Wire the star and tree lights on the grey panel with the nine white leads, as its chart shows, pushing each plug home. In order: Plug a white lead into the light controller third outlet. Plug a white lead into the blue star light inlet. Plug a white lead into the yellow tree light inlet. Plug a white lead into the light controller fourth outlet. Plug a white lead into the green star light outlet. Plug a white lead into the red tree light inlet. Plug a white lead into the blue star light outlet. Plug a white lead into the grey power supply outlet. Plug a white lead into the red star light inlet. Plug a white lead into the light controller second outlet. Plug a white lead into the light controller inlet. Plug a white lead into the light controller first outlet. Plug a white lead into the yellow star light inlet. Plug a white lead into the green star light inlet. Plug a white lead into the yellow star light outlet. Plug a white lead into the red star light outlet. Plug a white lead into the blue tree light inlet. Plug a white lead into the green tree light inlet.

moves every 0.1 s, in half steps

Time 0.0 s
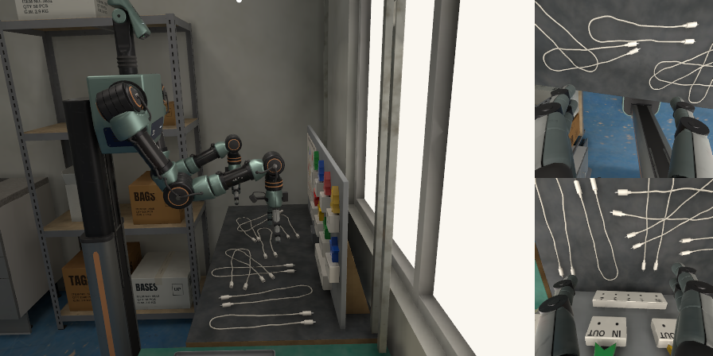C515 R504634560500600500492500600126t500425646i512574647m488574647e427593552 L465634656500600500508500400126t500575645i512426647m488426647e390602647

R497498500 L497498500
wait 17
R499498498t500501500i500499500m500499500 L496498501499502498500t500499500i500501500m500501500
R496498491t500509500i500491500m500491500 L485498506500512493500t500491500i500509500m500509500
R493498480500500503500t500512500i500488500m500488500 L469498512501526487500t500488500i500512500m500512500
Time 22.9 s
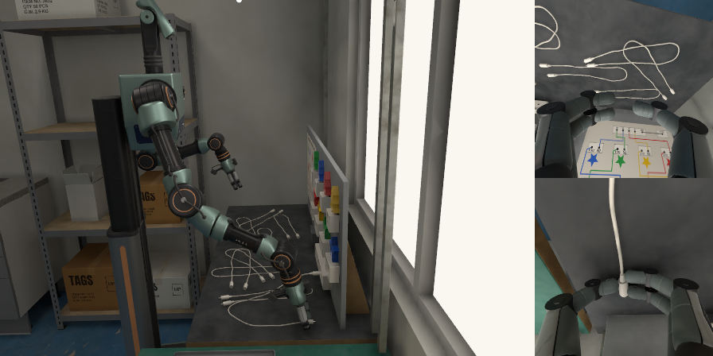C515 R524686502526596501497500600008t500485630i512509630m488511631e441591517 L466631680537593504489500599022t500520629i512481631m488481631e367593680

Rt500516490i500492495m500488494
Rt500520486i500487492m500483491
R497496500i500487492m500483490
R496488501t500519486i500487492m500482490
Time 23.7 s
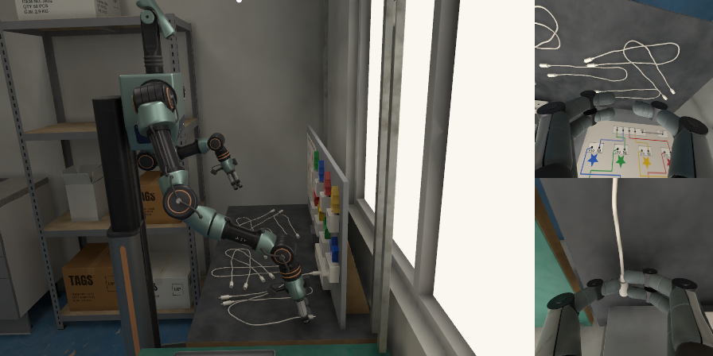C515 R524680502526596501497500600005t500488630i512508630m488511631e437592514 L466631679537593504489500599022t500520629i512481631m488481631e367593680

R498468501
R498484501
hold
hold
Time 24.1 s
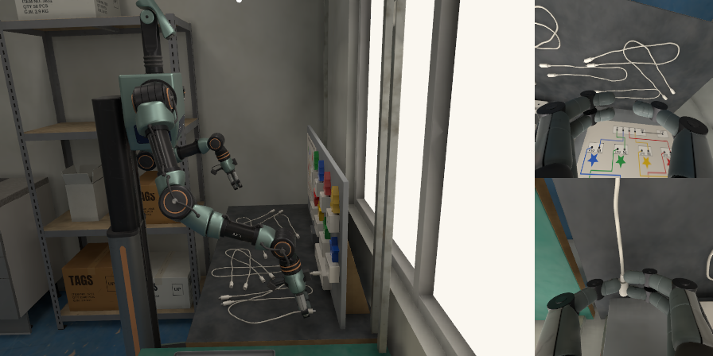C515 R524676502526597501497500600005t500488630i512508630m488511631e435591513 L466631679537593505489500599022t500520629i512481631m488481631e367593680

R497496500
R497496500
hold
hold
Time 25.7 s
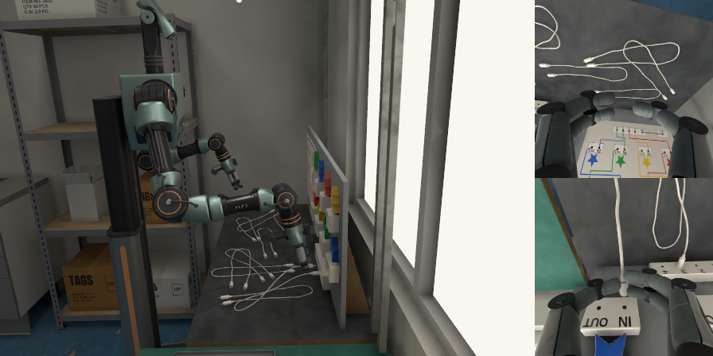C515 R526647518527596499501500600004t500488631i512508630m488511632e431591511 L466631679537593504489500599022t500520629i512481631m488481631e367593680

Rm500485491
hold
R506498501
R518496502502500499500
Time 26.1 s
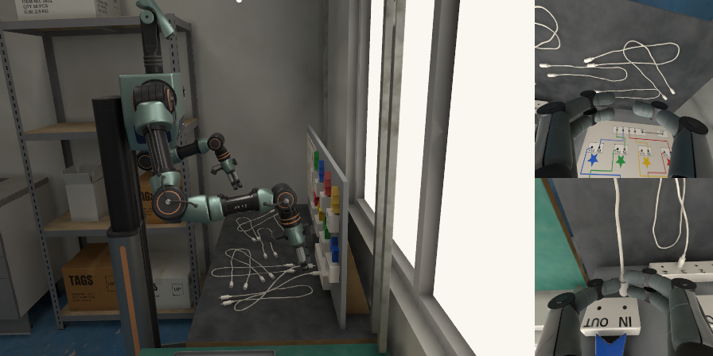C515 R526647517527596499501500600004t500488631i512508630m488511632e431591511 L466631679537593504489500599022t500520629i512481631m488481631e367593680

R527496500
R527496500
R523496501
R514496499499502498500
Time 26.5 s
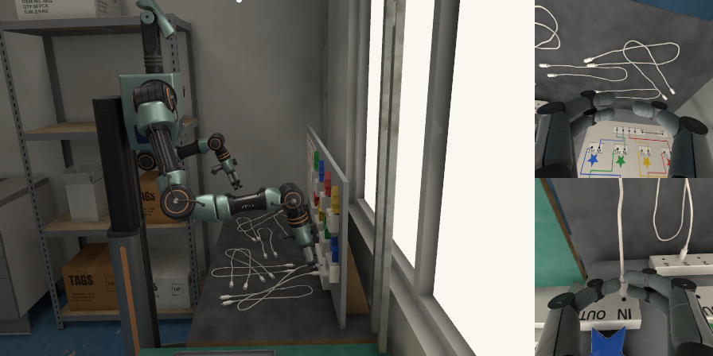C515 R532647518527596500501499600004t500488631i512508630m488511632e436591513 L466631679537593505489500599022t500520629i512481631m488481631e367593680

R510498500
R510496500
R513496501
R513496501
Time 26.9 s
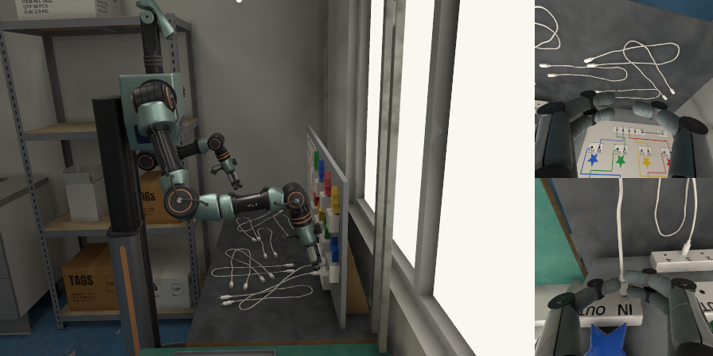C515 R534647517528596500501500600004t500488631i512508630m488511632e439591515 L466631679537593504489500599022t500520629i512481631m488481631e366593680

R516496501t500518487i500488492m500483490
R517496500t500520485i500486491m500482489
R518494502t500522483i500485490m500480488
R520494500
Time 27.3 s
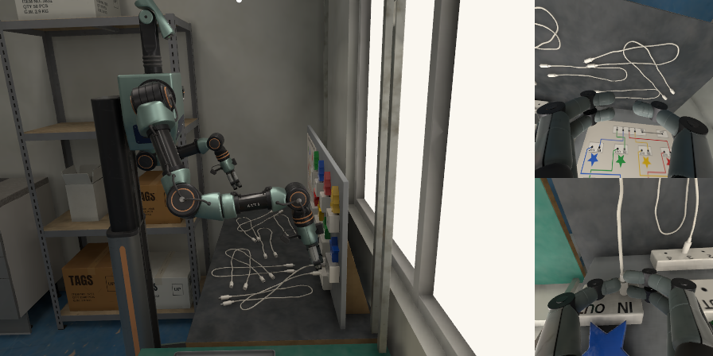C515 R535647517527596500502500600004t500488631i512507630m488511632e441591516 L466631679538593504489500599022t500520629i512481631m488481631e367593680

R518494502
hold
hold
R506496501
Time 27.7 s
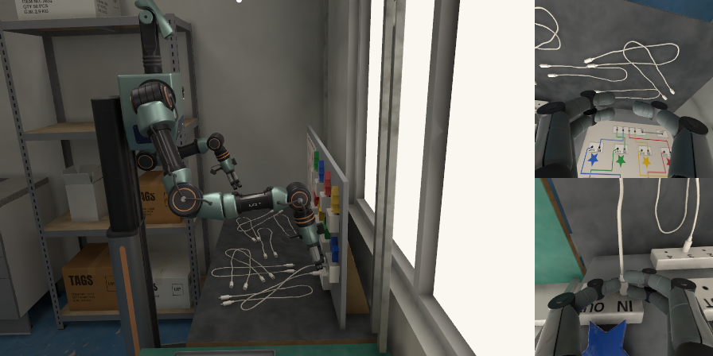C515 R536647517527596500502500600004t500488631i512507630m488511632e442591516 L466631679538593504489500599022t500520629i512481631m488481631e367593680

R498498501
R494498502
R491500501
hold
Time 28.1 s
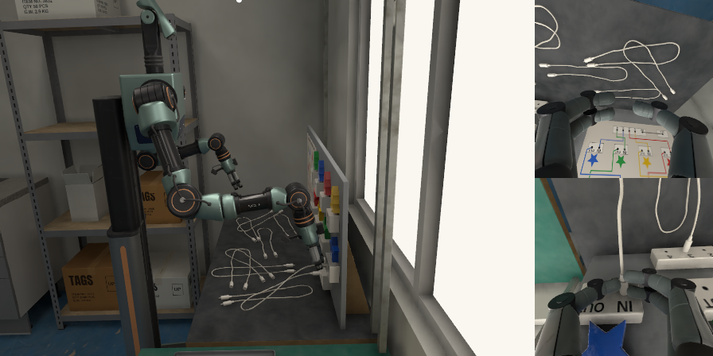C515 R536647517528596500501500600004t500488631i512507630m488511632e440591515 L467631679537593505489500599022t500520629i512481631m488481631e367593680

hold
R496498501
R498498501
Rt500515488i500491493m500486491
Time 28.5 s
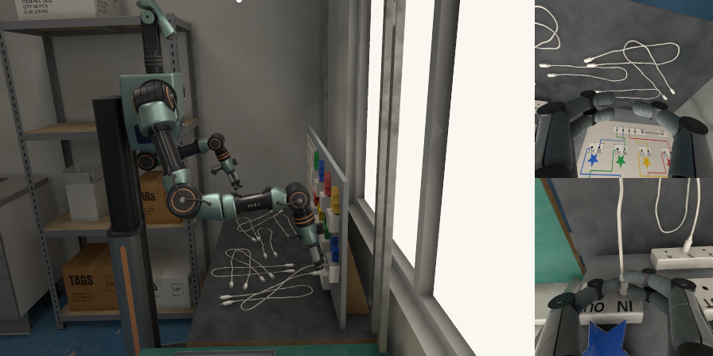C515 R536647517528596500502500600004t500488631i512507631m488511632e440591515 L466631679537593504489500599022t500520629i512481631m488481631e366593680

Rt500503496i500502498m500498496
Rt500494499i500510500m500507499
Rt500492499i500512501m500509499
Rt500491500i500511501m500509500
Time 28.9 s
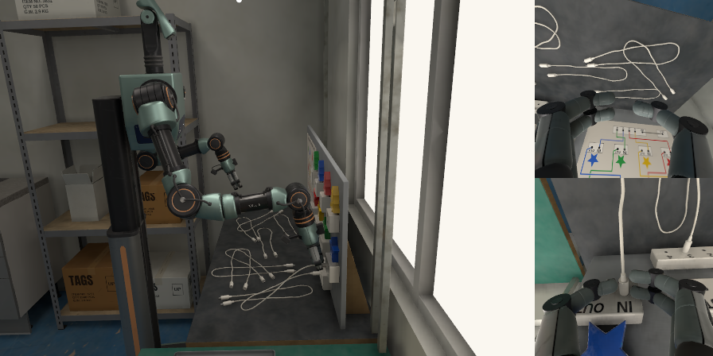C515 R536647517528596500501500600017t500482630i512517631m488517631e440591515 L466631679537593505489500599022t500520629i512481631m488481631e366593680

Rt500495500i500505500m500504500
Rt500499500i500501500
hold
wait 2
R480482500500498500500
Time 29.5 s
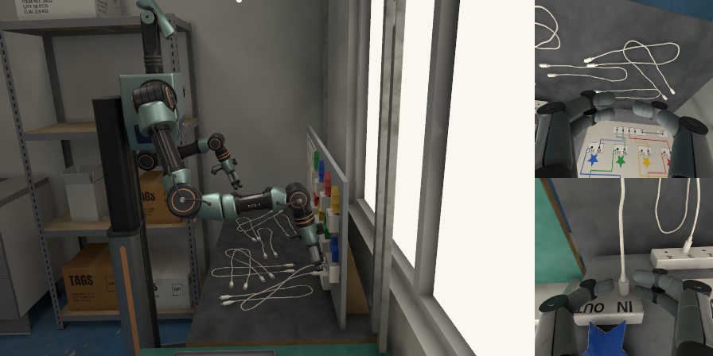C515 R536647517528596500501500600022t500480629i512519631m488519631e440591515 L466631679537593504489500599022t500520629i512481631m488481631e366593680

R458468500500496500500
R428462500500490500500
R407466501501484502500
R395476504500484503500
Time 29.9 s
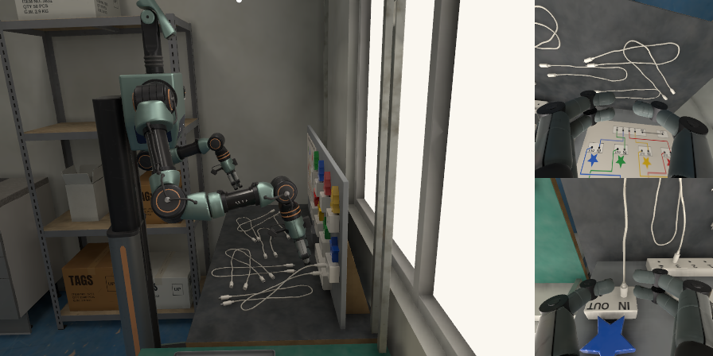C515 R524640517528596501495500600022t500480630i512519631m488519631e429589505 L466631679537593504489500599022t500520629i512481631m488481631e366593681

R392490511500484503500
R405516529
R422542546
R447566560
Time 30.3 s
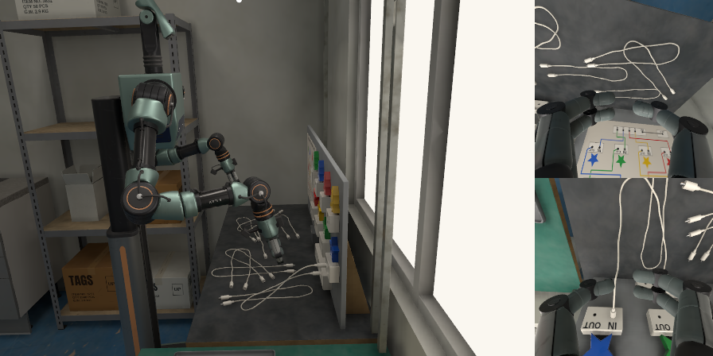C515 R504643522527596503488500599022t500480630i512519631m488519631e413586499 L466631679537593505489500599022t500520629i512481631m488481631e367593680

R471576565501500502500
R486582569
R492578565
R494566553
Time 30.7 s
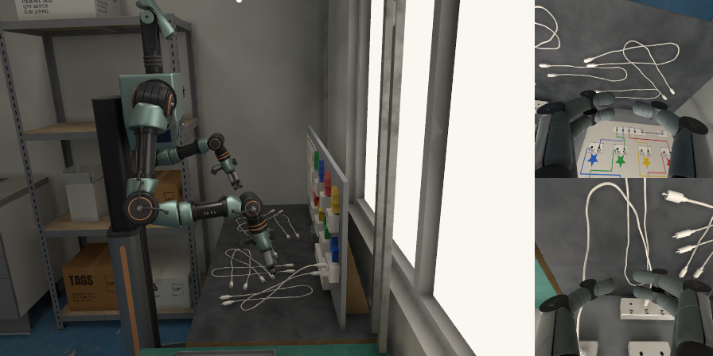C515 R500660536526597503488500599022t500480630i512519631m488519631e407597520 L466631680537593504489500599022t500520629i512481631m488481631e367593680

R495546538
R495526521
hold
hold
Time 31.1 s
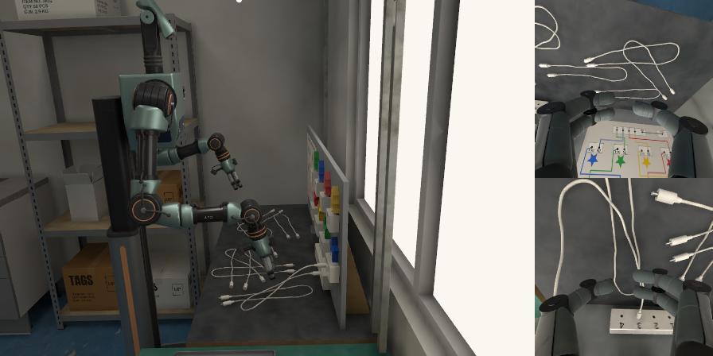C515 R500666541526597503488500599022t500480630i512519631m488519631e407599528 L466631680537593504489500599022t500520629i512481631m488481631e367593680

hold
hold
hold
B501504500
B502516500
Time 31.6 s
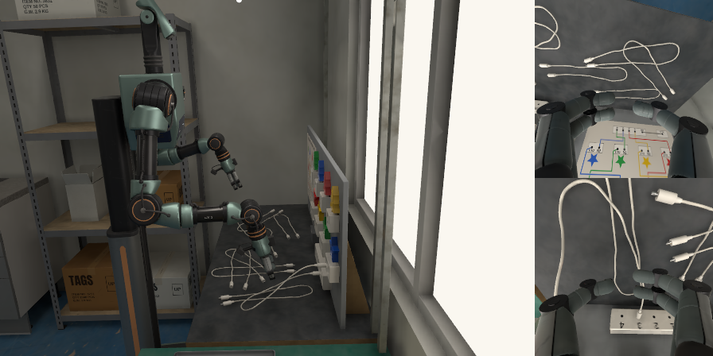C515 R500666541526597503488500599022t500480630i512519631m488519631e407599529 L466631680537593505489500599022t500520629i512481631m488481631e367593681

B504532500
B506547499
B507554499
B507553500
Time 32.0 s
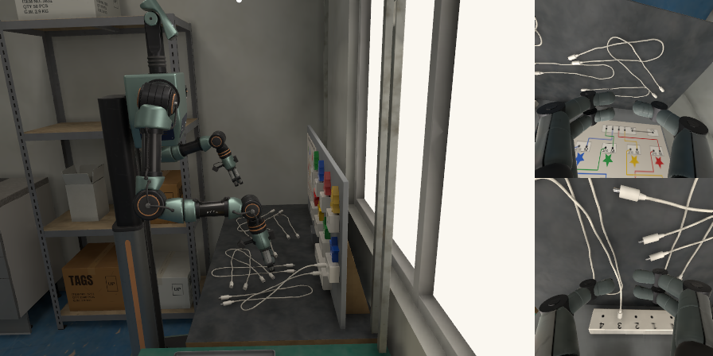C515 R500666557526597503488500599022t500480630i512519631m488519631e407599545 L467631696537593505489499599022t500520629i512481631m488481631e367592699

B505543500
B503528500
hold
hold
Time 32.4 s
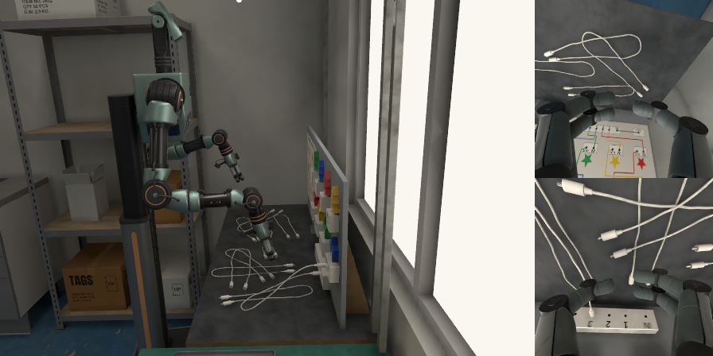C515 R500666572526597502488501599022t500480630i512519631m488519631e407599558 L467632711537593504489500599022t500520629i512481631m488481631e367593710

hold
hold
R500496510
hold
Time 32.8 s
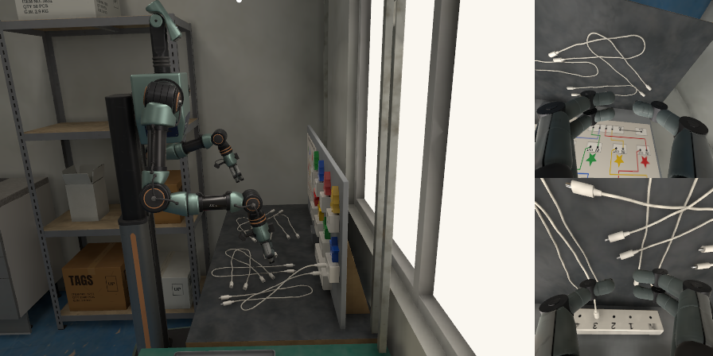C515 R500666569526597503488500599022t500480630i512519631m488519631e407599557 L467631708537593505489500599022t500520629i512481631m488481631e367593710

hold
hold
hold
hold
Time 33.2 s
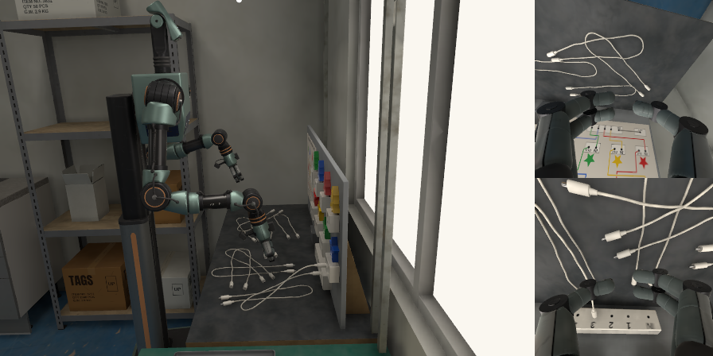C515 R500666570526597503488500599022t500480630i512519631m488519631e407599558 L467631709537593504489500599022t500520629i512481631m488481631e367593710

R498504501497514500500
R497508507496530501500
R497512510494548499500
R497512507493560500500
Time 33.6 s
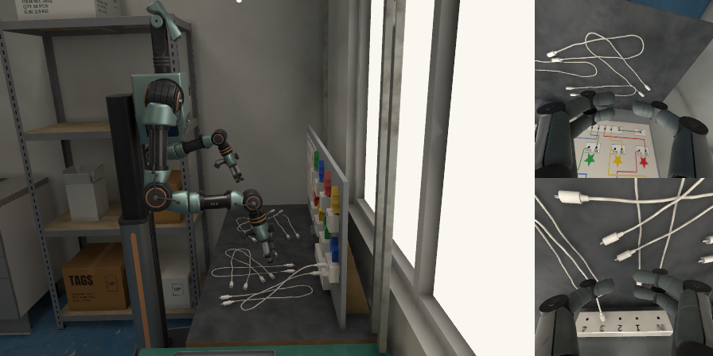C515 R500668571526597496507502600022t500480630i512519631m488519631e407600563 L467631709537593504489500599022t500520629i512481631m488481631e367593710

R496514505491566501500
R499512506492566503500
R499512506492568503500
R499512506494570505500
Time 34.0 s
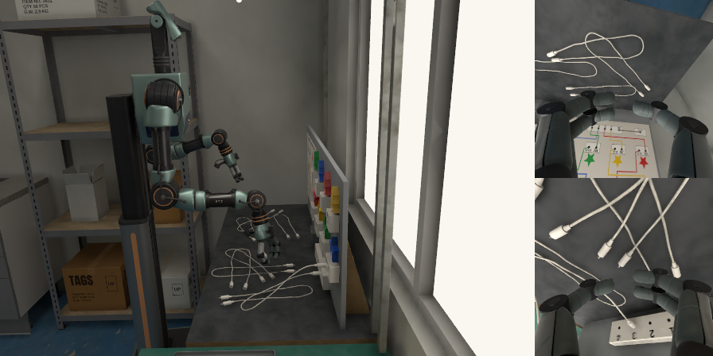C515 R500671572518596480552508585022t500480630i512519631m488519631e411602574 L467631709537593504489500599022t500520629i512481631m488481631e367593710

R497512507494566505500
R499512506494562505500
R499512506496552505500
R500510503498538504500
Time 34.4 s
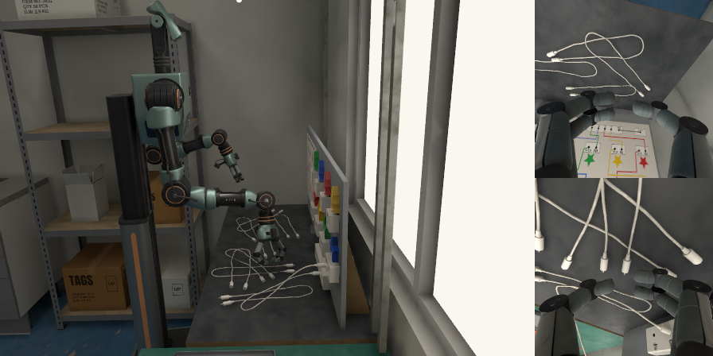C515 R499674573504596471583513555022t500480630i512519631m488519631e419602580 L467631709537593504489500599022t500520629i512481631m488481631e367593710

R498506501498522501500
hold
hold
hold
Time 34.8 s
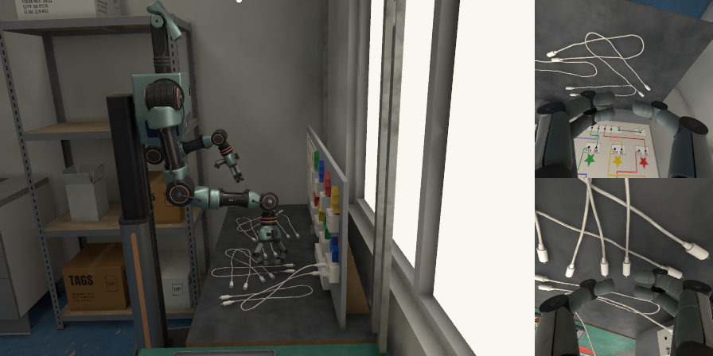C515 R499675573500596470587514546022t500480630i512519631m488519631e422602581 L467631709537593504489500599022t500520629i512481631m488481631e367593710

hold
hold
R496500498
hold
hold
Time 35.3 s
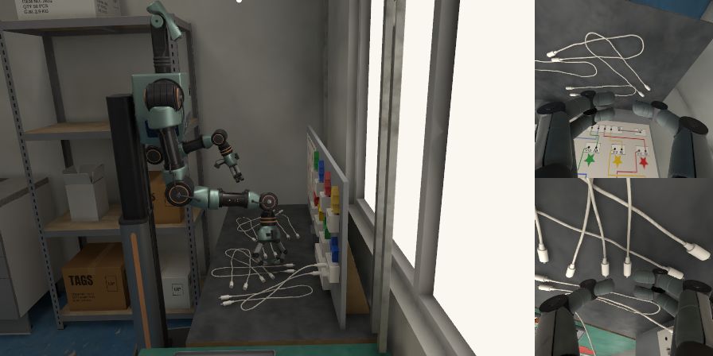C515 R499675573500596471587514547022t500480630i512519631m488519631e421602581 L467631709537593504489500599022t500520629i512481631m488481631e367593710

hold
R504516492500506500500
R507536485501512502500
R508546484
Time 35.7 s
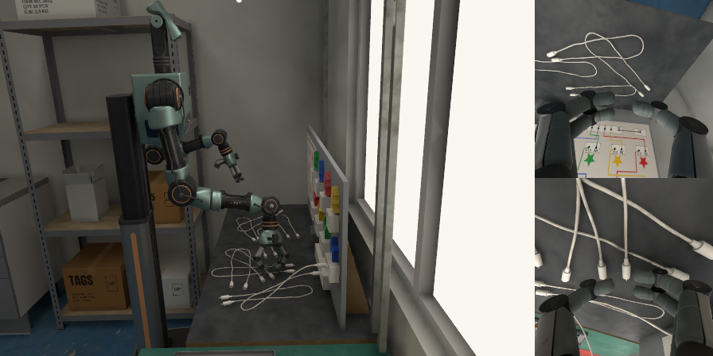C515 R500680571498596471589515542022t500480630i512519631m488519631e424602579 L467631709537593504489500599022t500520629i512481631m488481631e367593710

R505542489502504499500
R501530494
R497518500
R495508506500500500500
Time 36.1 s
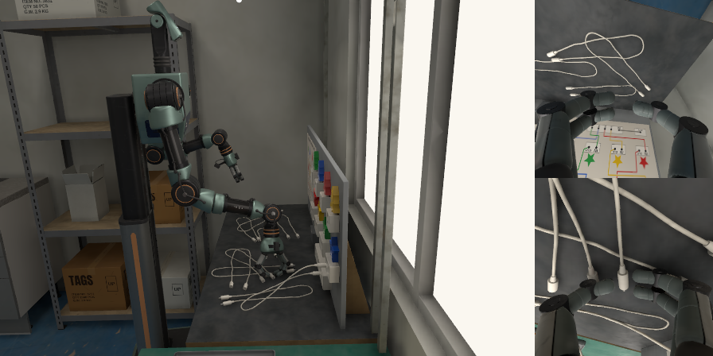C515 R501685570499596471590514542022t500480630i512518630m488519631e427601578 L467631709537593504489500599022t500520629i512481631m488481631e367593710

R493504510
R489502513
R489502513
Ri500502502
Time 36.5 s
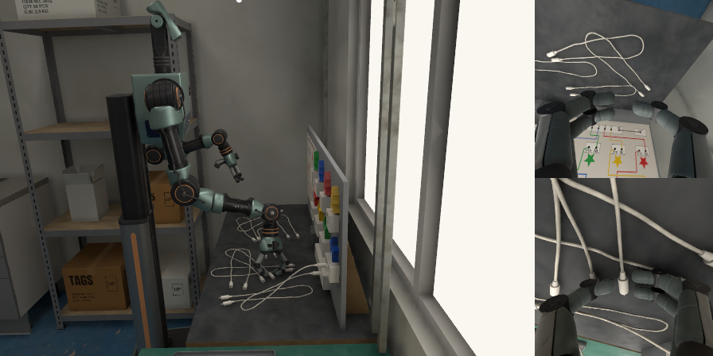C515 R500685572499596471590513542021t500480630i512518629m488519631e426601580 L467631709537593504489500599022t500520629i512481631m488481631e367593710

hold
hold
Rt500505500i500497501m500495500
Ri500496501
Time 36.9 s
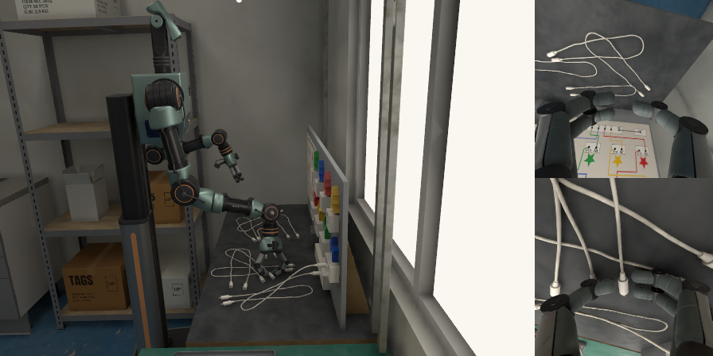C515 R500685572499596471590513542018t500482630i512517630m488517631e426601580 L467631709537593504489500599022t500520629i512481631m488481631e367593710

Rt500505500m500495500
Rt500504500i500496501m500495500
Ri500496501m500495500
Rt500503500i500496501m500495500
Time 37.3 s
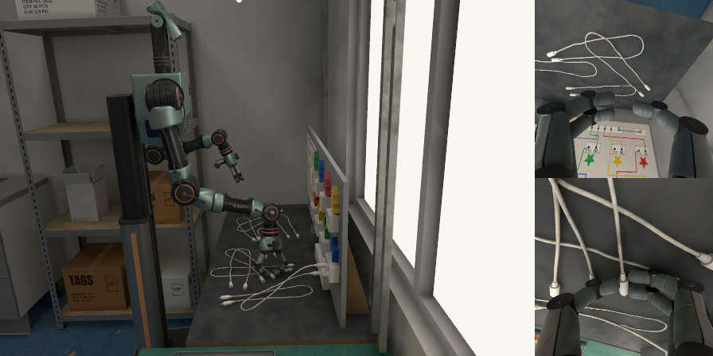C515 R500685573499596471590513542009t500486630i512513630m488512631e426601580 L467631709537593504489500599022t500520629i512481631m488481631e367593710

Rt500503500i500496501m500495500
Rt500499500i500495500m500499500
Ri500495500m500500499
Ri500495500m500500499
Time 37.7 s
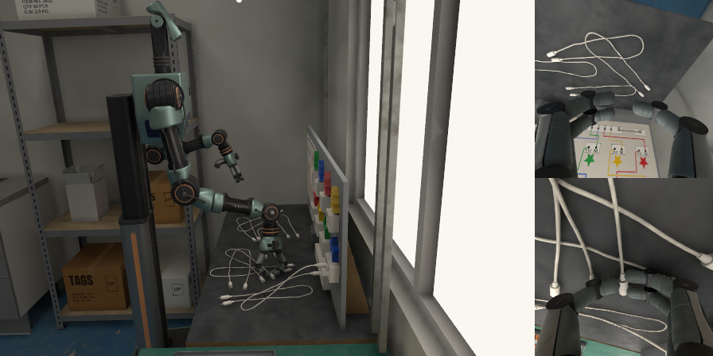C515 R500685573499596471590513542007t500486630i512509630m488511631e426601580 L467631709537593504489500599022t500520629i512481631m488481631e367593710

Ri500495500
Rt500504498i500498499m500497499
hold
hold
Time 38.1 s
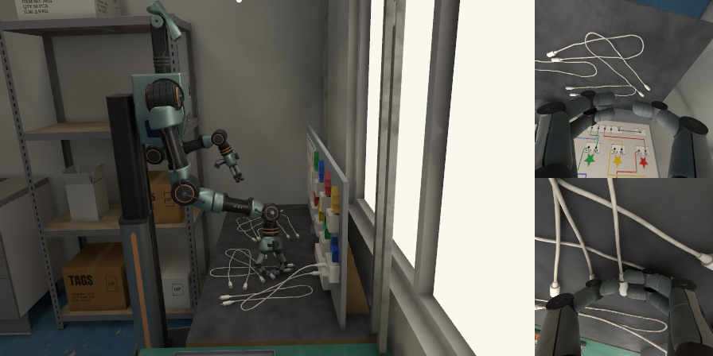C515 R500685573499596471590513542006t500486629i512508630m488511631e426601580 L467631709537593504489500599022t500520629i512481631m488481631e367593710

R494498499t500505498i500498499m500496499
R494490499m500496498
R496480498t500505497i500496498m500495497
R497468500t500506497m500494497
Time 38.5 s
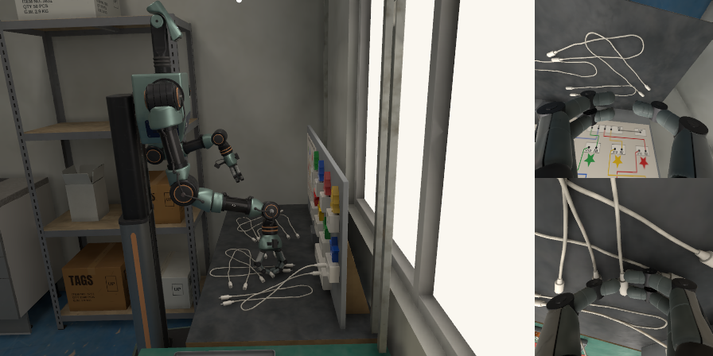C515 R499683573498596471590514542005t500487630i512508631m488511631e425602580 L467631709537593504489500599022t500520629i512481631m488481631e367593710

R497462500i500495498
R498460501t500507496i500495497m500493497
R500468500t500508496i500494497
R499482498
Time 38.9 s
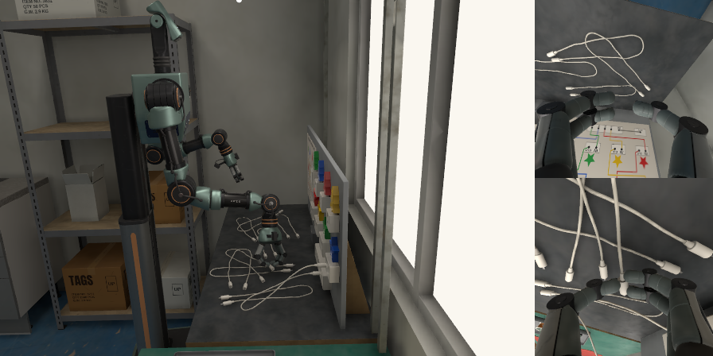C515 R499676573499596471590514542005t500487630i512508631m488511631e423602580 L467631709537593504489500599022t500520629i512481631m488481631e367593710

Rt500509495m500492496
Rt500509494i500493496m500491495
hold
R501484494498498501500
R503456488498492504500t500511493i500492495m500490494
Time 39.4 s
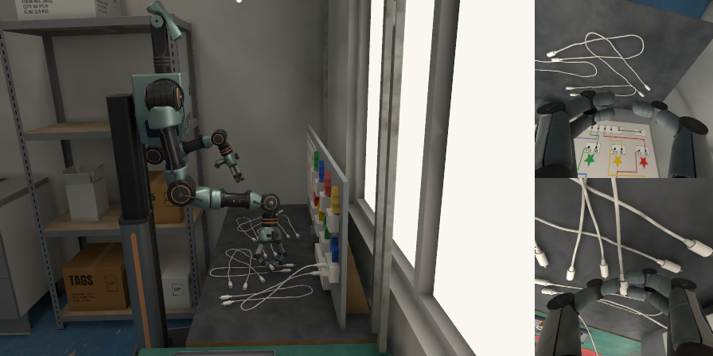C515 R499675572498596471590514542005t500487630i512508631m488511632e423602580 L467631709537593504489500599022t500520629i512481631m488481631e367593710

R509432469496482505500
R516420447494474509500
R523414429491468511500t500512492i500491494m500489493
R527416424488464514500i500490494m500488493
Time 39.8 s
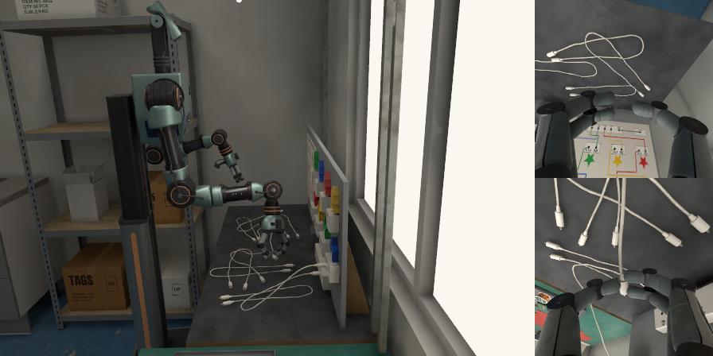C515 R503659563498594467580521556005t500487630i512508631m488511632e425602573 L467631709537593504489500599022t500520629i512481631m488481631e367593710

R527420424487460512500t500513491
R527420421485456513500
R526418420482454513500t500514490i500489493m500487492
R526418422481454511500
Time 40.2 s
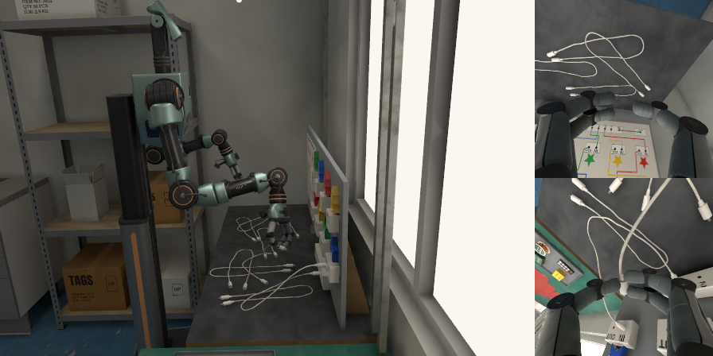C515 R508643547501590457558534574005t500487630i512508631m488511631e429599562 L467631709537593504489500599022t500520629i512481631m488481631e367593710

R524420424480454510500t500515490
R524422424481454508500
R523422422480456507500
R523422422481458504500
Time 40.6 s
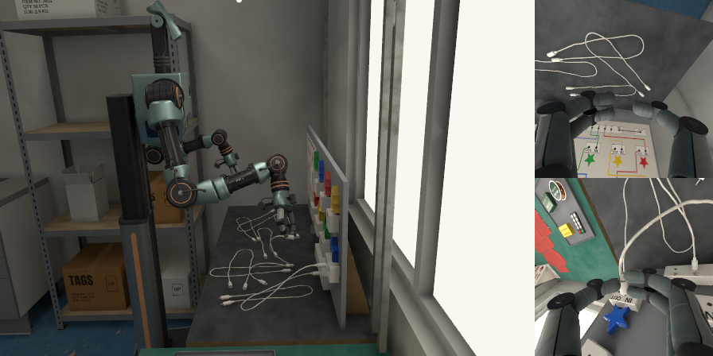C515 R514627531511584448530547583005t500487630i512508631m488511631e431595547 L467631709537593504489500599022t500520629i512481631m488481631e367593710

R526420422482462503500
R529422425484466502500
R535434435488472501500
R541454454490480500500
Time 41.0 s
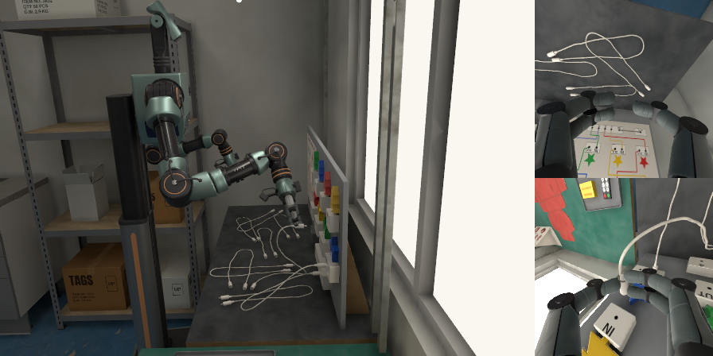C515 R520612515524579443508557582005t500487630i512508631m488511631e432584529 L467631709537593504489500599022t500520629i512481631m488481631e367593710

R534476475494488499500
R517490493
R503496500
hold
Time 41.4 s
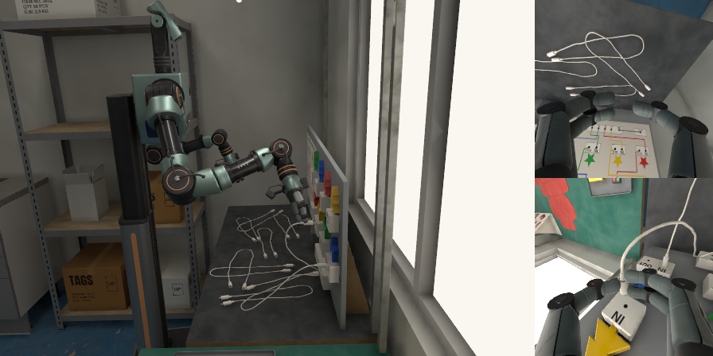C515 R526609512527577442504559581005t500487630i512508631m488511631e434582528 L467631709537593504489500599022t500520629i512481631m488481631e367593710

hold
hold
hold
hold
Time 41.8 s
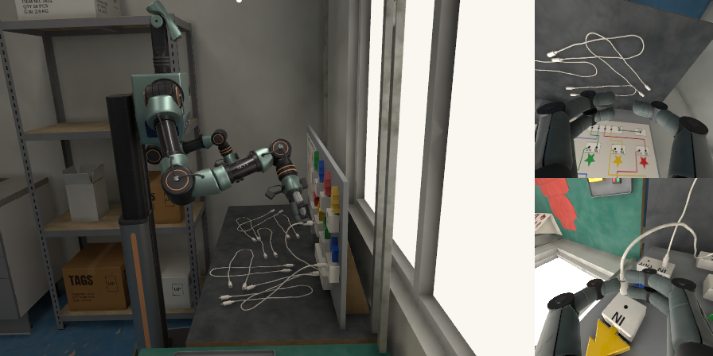C515 R525609512527577442504559581005t500487630i512508631m488511631e434582528 L467631709537593504489500599022t500520629i512481631m488481631e367593710

hold
hold
R511496502501500502500
R527494503
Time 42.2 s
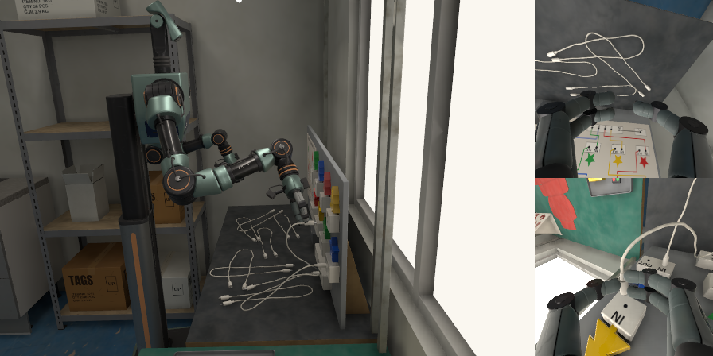C515 R527609512526578443504559581005t500487630i512508631m488511631e435583529 L466631709537593504489500599022t500520629i512481631m488481631e367593710

R534494503
R528496502
R520498500
R513496501
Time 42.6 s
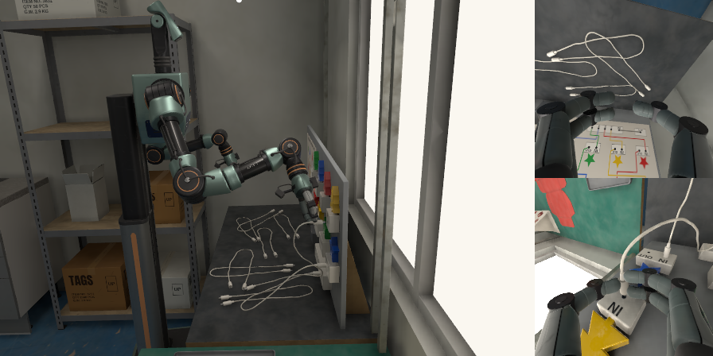C515 R532609512526578443504558581005t500487630i512508631m488511631e441584534 L467631709537593504489500599022t500520629i512481631m488481631e367593710

R507496500
R508496501
R511496502
R515496504
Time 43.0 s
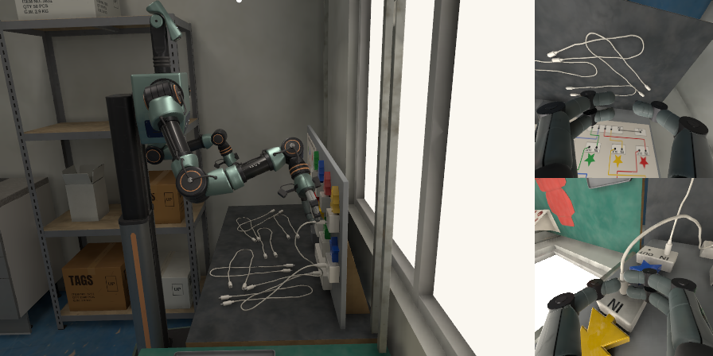C515 R534609512526578443504559581005t500487630i512508631m488511631e443584535 L466631709537593504489500599022t500520629i512481631m488481631e367593710

R517496503t500517487i500487492m500485491
R518496502t500519486i500485491m500484490
R520496500t500521484i500483489m500482489
R520496500
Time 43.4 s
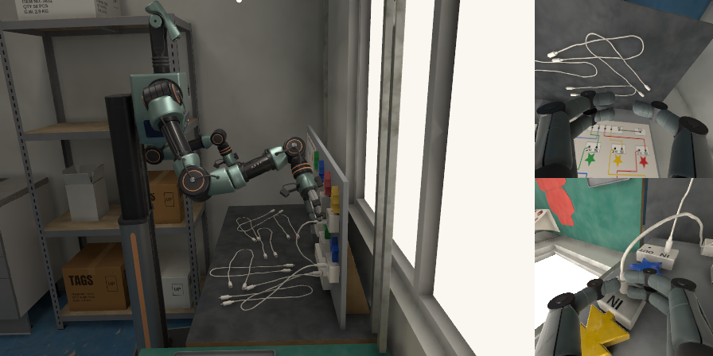C515 R536609512525578443504559581005t500487631i512508631m488510631e446585537 L466631709538593504489500599022t500520629i512481631m488481631e367593710

R516496501
hold
hold
R506496501
R497498500
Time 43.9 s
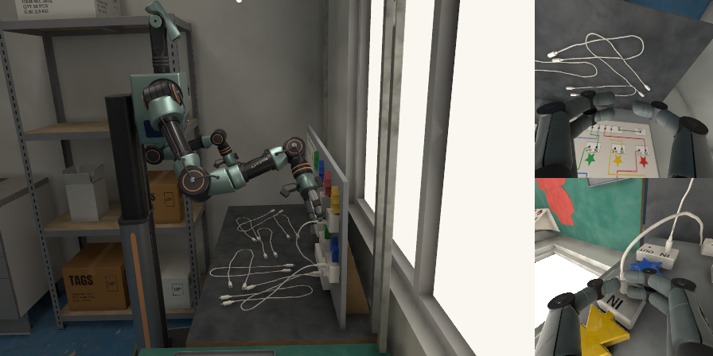C515 R536609512526578443503559581004t500487631i512508631m488510631e446585537 L466631709538593504489500599022t500520629i512481631m488481631e367593710

R493500500
R493500500
R493498500
R493498500
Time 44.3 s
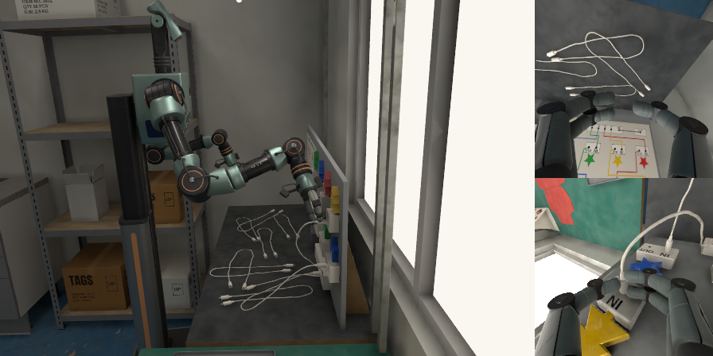C515 R536609512527578443504559581004t500487631i512508631m488510631e444584536 L467631709537593504489500599022t500520629i512481631m488481631e367593710

Rt500522483i500482488m500481488
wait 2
R496498501
R497498500
R498498501t500516488i500489492m500487492
